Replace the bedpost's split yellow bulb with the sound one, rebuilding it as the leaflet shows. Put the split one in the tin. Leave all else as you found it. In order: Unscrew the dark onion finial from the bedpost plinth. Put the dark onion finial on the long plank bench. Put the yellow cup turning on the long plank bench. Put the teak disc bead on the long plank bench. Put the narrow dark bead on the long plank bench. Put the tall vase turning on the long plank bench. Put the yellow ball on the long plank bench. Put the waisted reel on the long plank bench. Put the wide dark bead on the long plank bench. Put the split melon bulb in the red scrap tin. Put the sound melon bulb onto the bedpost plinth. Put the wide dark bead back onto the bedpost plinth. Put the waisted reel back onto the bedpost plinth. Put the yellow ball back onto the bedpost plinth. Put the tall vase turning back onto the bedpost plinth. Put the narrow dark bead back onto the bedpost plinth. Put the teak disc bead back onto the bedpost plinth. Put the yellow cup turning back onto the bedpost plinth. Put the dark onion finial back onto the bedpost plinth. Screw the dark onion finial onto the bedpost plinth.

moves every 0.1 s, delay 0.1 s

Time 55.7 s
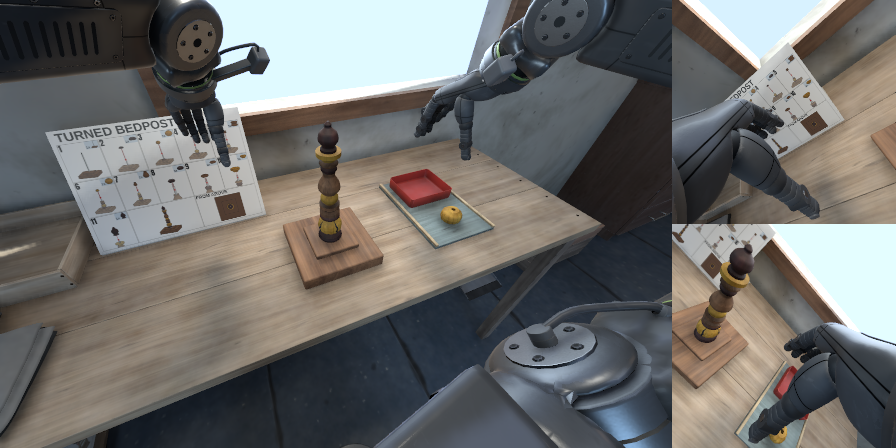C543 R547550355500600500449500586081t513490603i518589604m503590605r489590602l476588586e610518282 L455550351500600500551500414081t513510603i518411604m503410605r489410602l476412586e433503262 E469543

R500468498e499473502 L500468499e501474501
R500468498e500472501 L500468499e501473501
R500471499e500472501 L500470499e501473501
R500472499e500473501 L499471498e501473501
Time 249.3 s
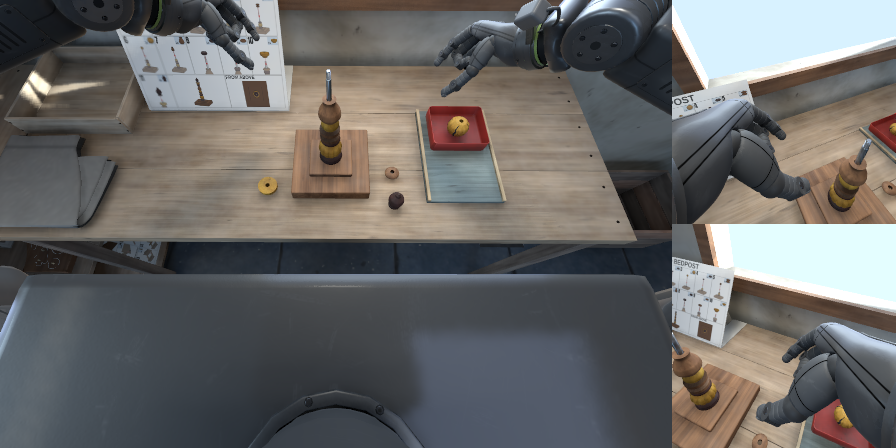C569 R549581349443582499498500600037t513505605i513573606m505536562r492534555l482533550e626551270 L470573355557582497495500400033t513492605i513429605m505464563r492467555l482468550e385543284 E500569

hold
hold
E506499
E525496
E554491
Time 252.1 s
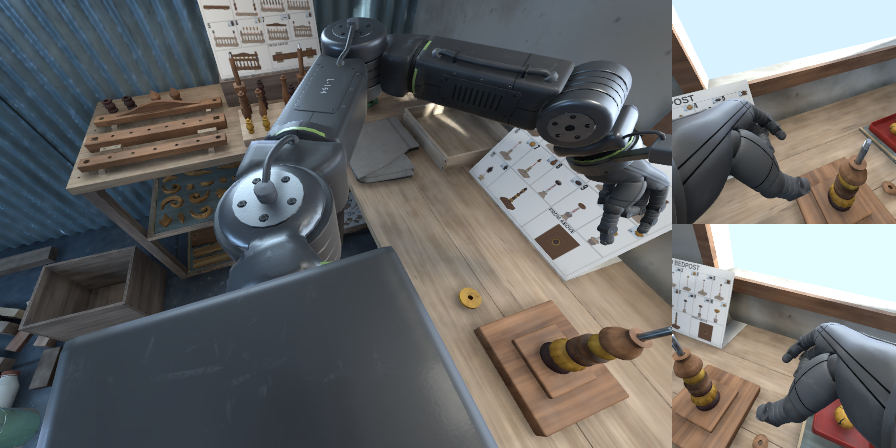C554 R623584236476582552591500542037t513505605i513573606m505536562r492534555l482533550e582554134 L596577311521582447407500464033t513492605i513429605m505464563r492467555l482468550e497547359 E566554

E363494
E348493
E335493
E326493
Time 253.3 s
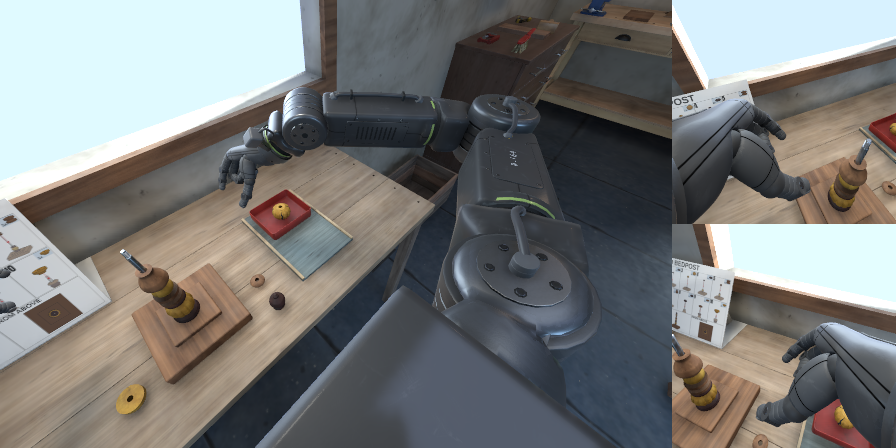C549 R430586329472582450413500549037t513505605i513573606m505536562r492534555l482533550e537556355 L385578264532582548583500445033t513492605i513429605m505464563r492467555l482468550e402548155 E441549

E399496
E422497
E446497
E469498
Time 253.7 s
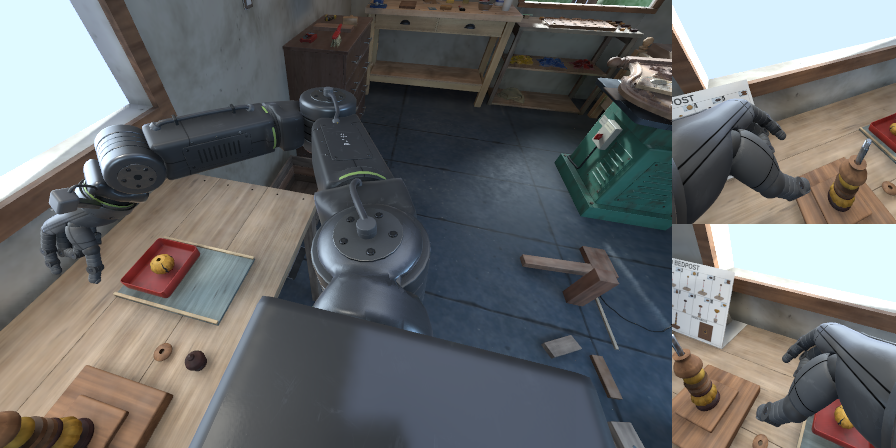C548 R401586298491582444401500516037t513505605i513573606m505536562r492534555l482533550e492556360 L381578221513582556597500477033t513492605i513429605m505464563r492467555l482468550e436549125 E420548

hold
hold
hold
hold
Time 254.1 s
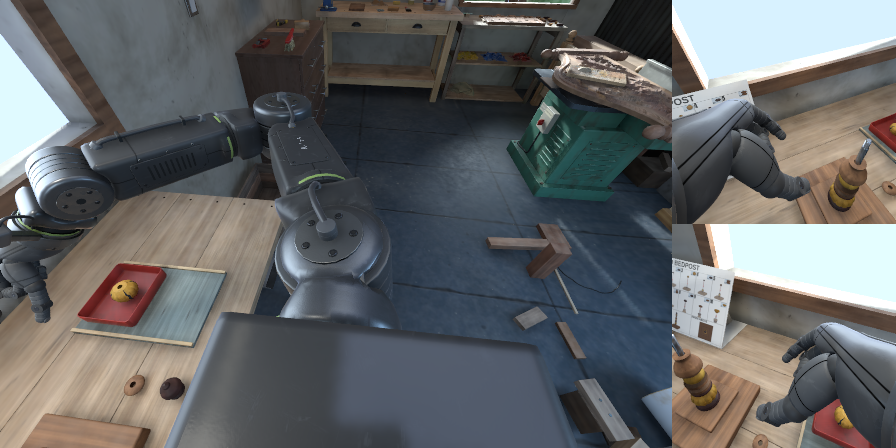C548 R396586290495582443400500508037t513505605i513573606m505536562r492534555l482533550e482556358 L382579212509582557599500485033t513492605i513429605m505464563r492467555l482468550e444549120 E416548

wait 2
R507503503501497500500
R515507508503492501500
R524512514506487501500
R531516519508483502500
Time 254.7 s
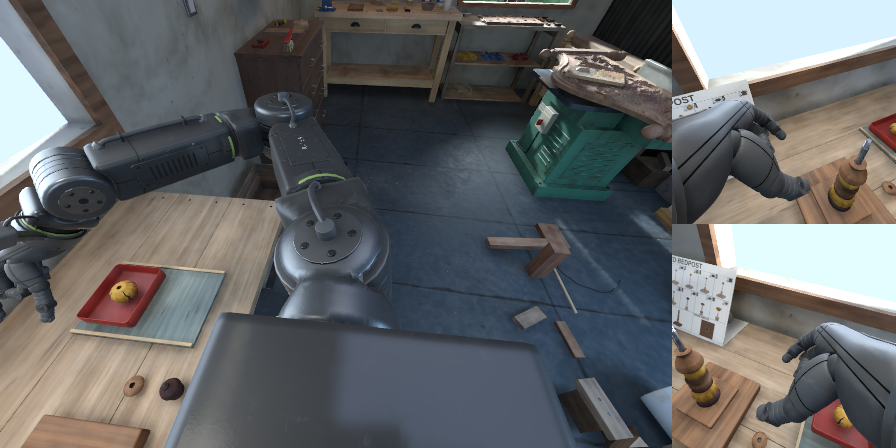C548 R399588291498583444400499503037t513505605i513573606m505536562r492534555l482533550e486556359 L382579212509582557599500485033t513492605i513429605m505464563r492467555l482468550e444549120 E416548

R535519522510480502500
R537519522510479502500
R537519522510478502500
R537519522510478502500
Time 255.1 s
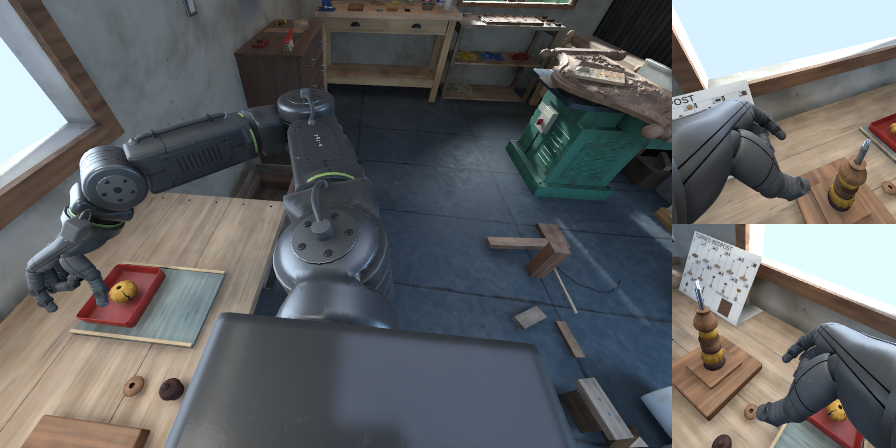C548 R410594298507589454402498481037t513505605i513573606m505536562r492534555l482533550e496555361 L382579211509582557599500485033t513492605i513429605m505464563r492467555l482468550e444549120 E416548

R537520522510478502500
R537520522511478502500
R537520522511478502500
R538520521511478502500
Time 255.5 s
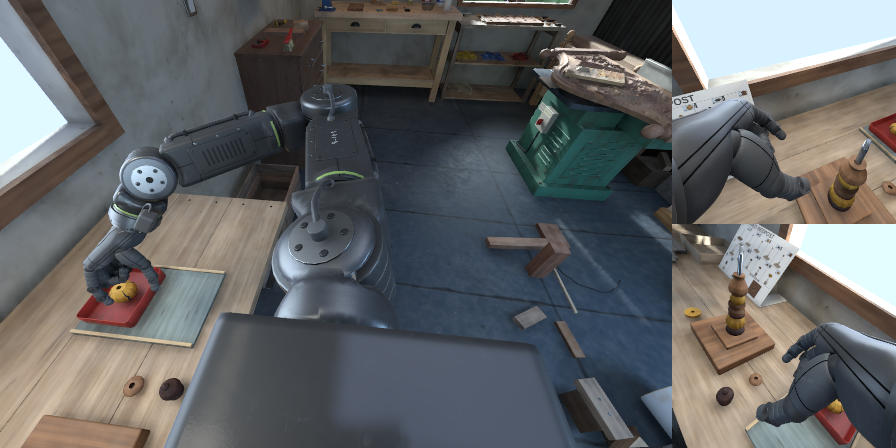C548 R424602307515594470411499455037t513505605i513573606m505536562r492534555l482533550e505554362 L382579211509582557599500485033t513492605i513429605m505464563r492467555l482468550e444549120 E416548

R538520521510478501500
R538520521510479501500
R537519522510479502500
R538520522510478502500
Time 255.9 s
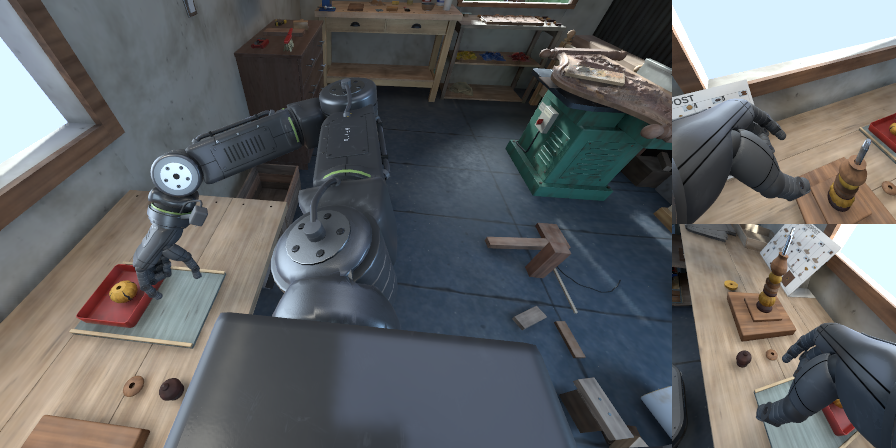C548 R436609315519597485424504435037t513505605i513573606m505536562r492534555l482533550e513551361 L382579212509582557599500485033t513492605i513429605m505464563r492467555l482468550e444549120 E416548

R538520522510478502500
R538520521511478501500e520496497
R538520521511479502500e520496495
R538520521511479502500e521496495
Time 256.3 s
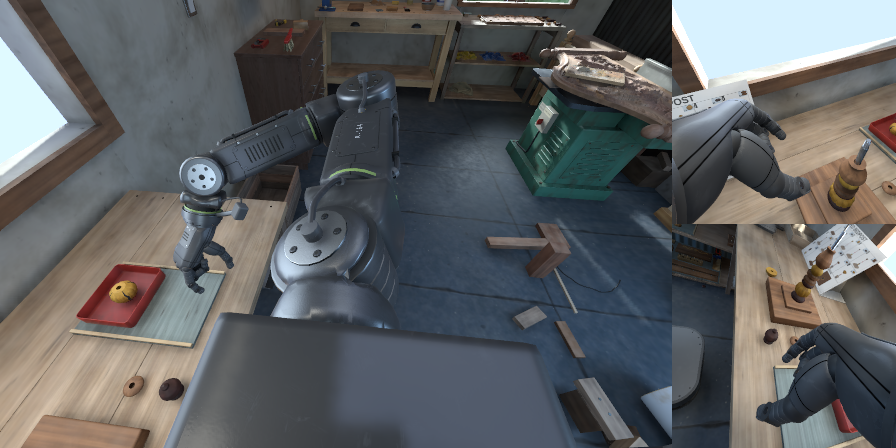C548 R447615321518598499440510421037t513505605i513573606m505536562r492534555l482533550e521549360 L382579212509582557599500485033t513492605i513429605m505464563r492467555l482468550e444549120 E416548

R539520522510479502500
R539520522510478502500
R539520522510478501500
R539521521511478501500
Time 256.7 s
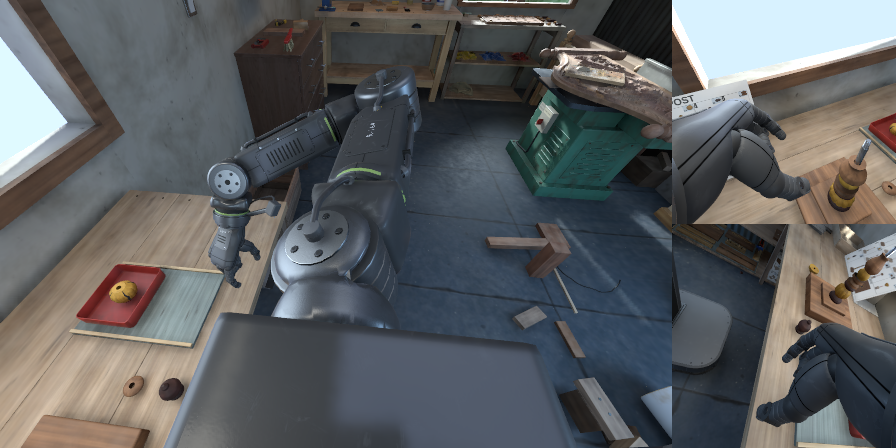C548 R459622329514598514460519410037t513505605i513573606m505536562r492534555l482533550e528547357 L382579212509582557599500485033t513492605i513429605m505464563r492467555l482468550e444549120 E416548

R539521521511479501500
R538520521510479502500
R534517518509482502500
R527513515507485501500
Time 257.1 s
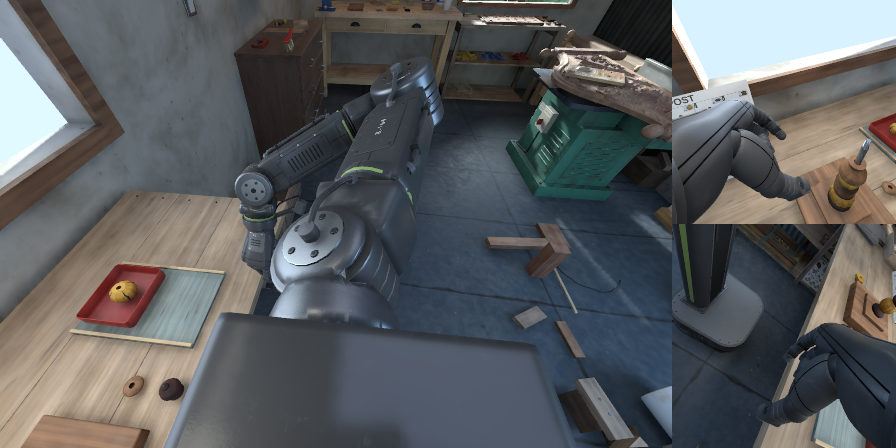C548 R473630337506595530485530406037t513505605i513573606m505536562r492534555l482533550e534543355 L382579212509582557599500485033t513492605i513429605m505464563r492467555l482468550e443549120 E416548

R517508509
hold
R503501501501498500500
hold
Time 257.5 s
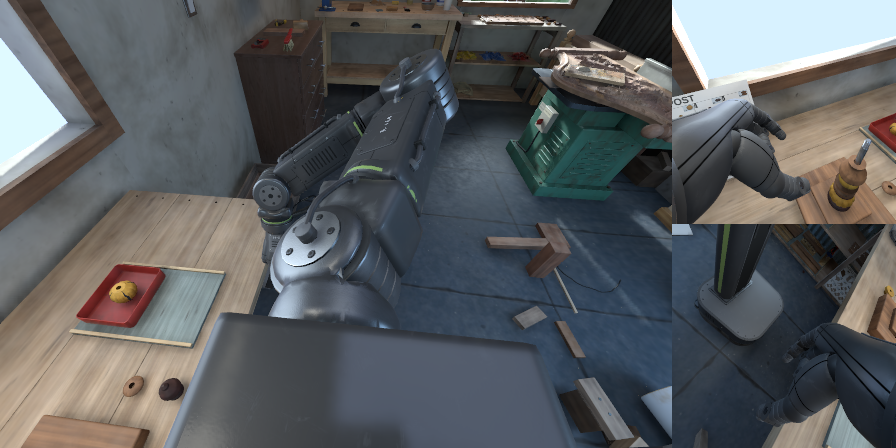C548 R477632340503594533492534406037t513505605i513573606m505536562r492534555l482533550e535542354 L382579212509582556599500485033t513492605i513429605m505464563r492467555l482468550e443549120 E416548

hold
hold
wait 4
L507499496501501500500
L515499492501503500500
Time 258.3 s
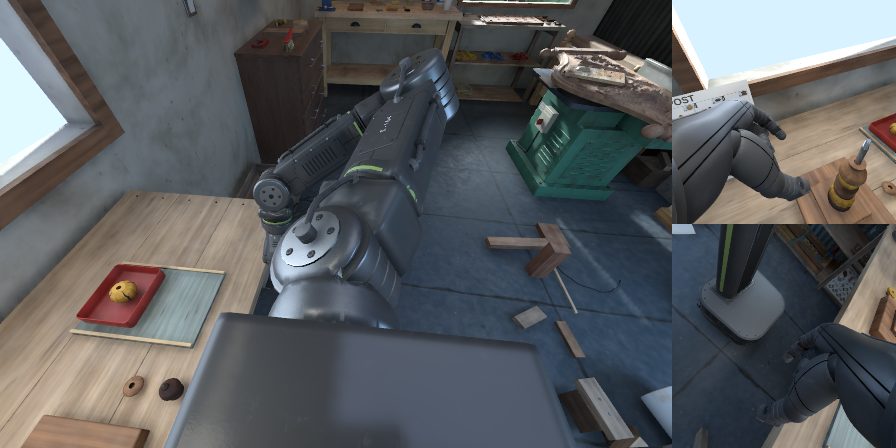C548 R477632340503594534493534406037t513505605i513573606m505536562r492534555l482533550e535542354 L382579211509582556599500485033t513492605i513429605m505464563r492467555l482468550e444549120 E416548

L528499484501505500500
L539498478502508499500
L548498473502510499500
L552497471503512499500
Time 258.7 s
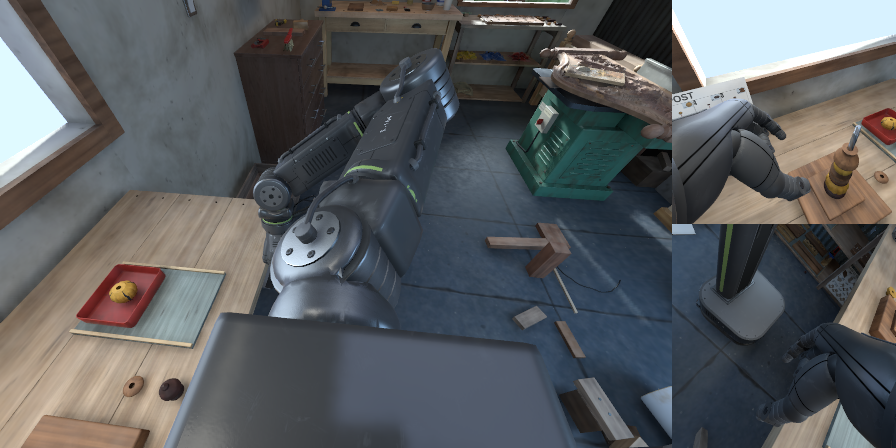C548 R477632340503594534493534406037t513505605i513573606m505536562r492534555l482533550e535542354 L391578206512581557598500479033t513492605i513429605m505464563r492467555l482468550e454550113 E416548

L553497471503512499500
L551497472503512499500
L542498478502510499500
L531498484501507499500
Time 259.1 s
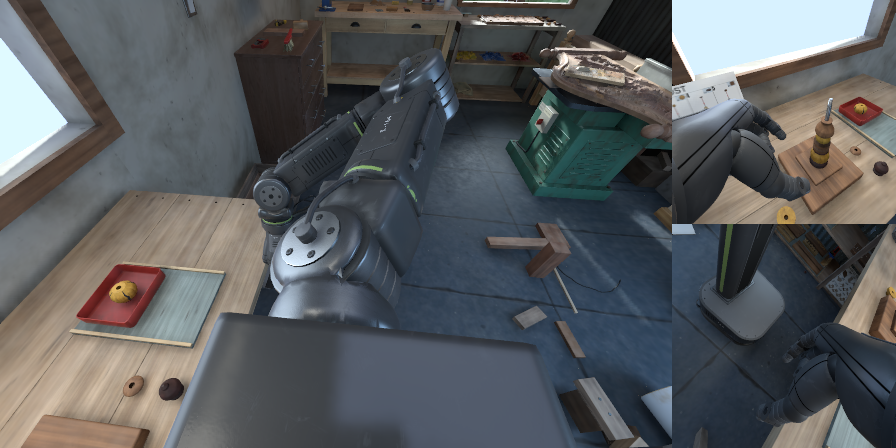C548 R477632340503594534493534406037t513505605i513573606m505536562r492534555l482533550e535542354 L408578197520579557594500467033t513492605i513429605m505464563r492467555l482468550e471552106 E416548

L518499491
hold
L503500498500501500500
hold
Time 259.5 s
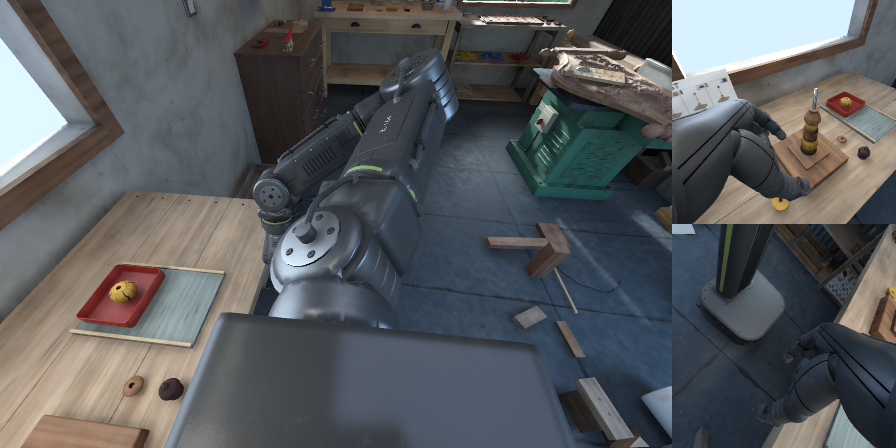C548 R477632340503594534493534406037t513505605i513573606m505536562r492534555l482533550e535542354 L414577194523579557593500463033t513492605i513429605m505464563r492467555l482468550e476552105 E416548

hold
R501500499
R500500499500501500500
R497500497500502500500
R492499494500505500500e496508502
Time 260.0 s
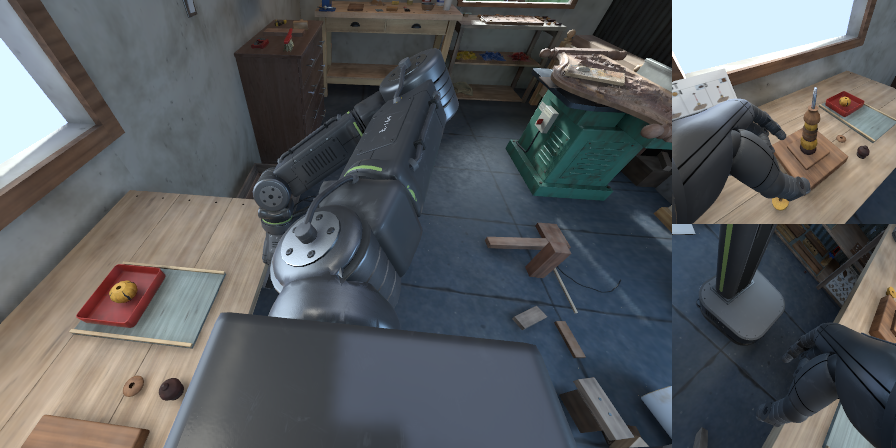C548 R477632340503594534492534406037t513505605i513573606m505536562r492534555l482533550e535542354 L414577194523579557593500462033t513492605i513429605m505464563r492467555l482468550e476552105 E416548

R484499490499508500500e492512505
R476498485499512500500e486517507
R468496480498515499500e477518510
R461494475498519499500e472519512
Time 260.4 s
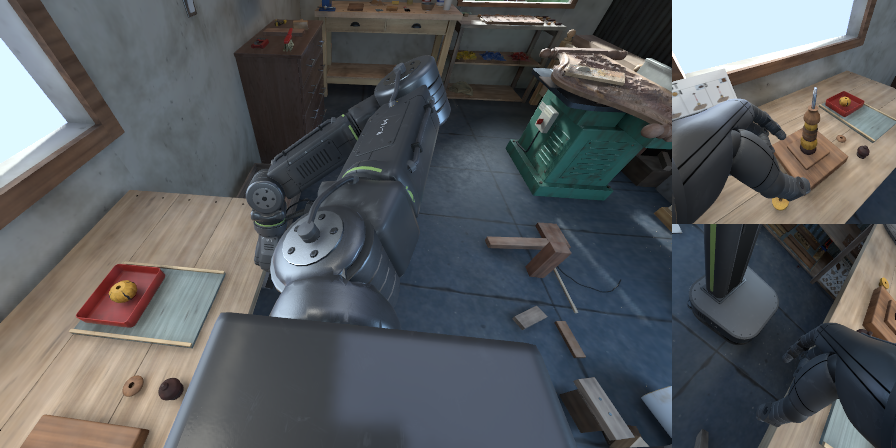C548 R469631335508594532481533408037t513505605i513573606m505536562r492534555l482533550e530546356 L414577194523579557593500462033t513492605i513429605m505464563r492467555l482468550e475552105 E416548

R454490470498522499500e463520512
R449486465497525499500e458518512
R445481459497527500500e451516509
R442475455497530500500
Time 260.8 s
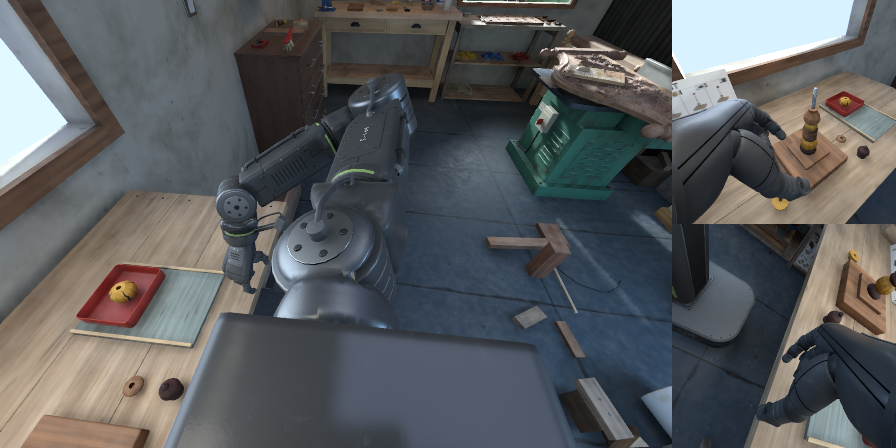C548 R456628326516595527461531413037t513505605i513573606m505536562r492534555l482533550e517553360 L414577194523579557593500462033t513492605i513429605m505464563r492467555l482468550e476552105 E416548

R441469450496532501500
R442463447496534502500e438502500 Le501500500
R444458444495535503500e436495496
R447452443494535504500e437486491
